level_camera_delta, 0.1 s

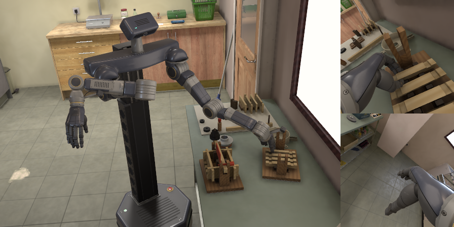R -430 757 1227, 0 100 0, 0 0 -100, 96, tips 15 -12 123, 21 106 124, 4 106 125, -13 107 122, -28 104 102. L 485 1071 1497, 28 96 -6, -23 1 -97, 21, tips 15 -28 125, 23 -64 126, 6 -64 126, -10 -43 56, -22 -41 51. Base. Camera 1908, -3 48 88, 100 7 0

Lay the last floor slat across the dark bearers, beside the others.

R500500500 L500496501500500500505t500503500i500497500m500497500r500501500l500500500 B500500500
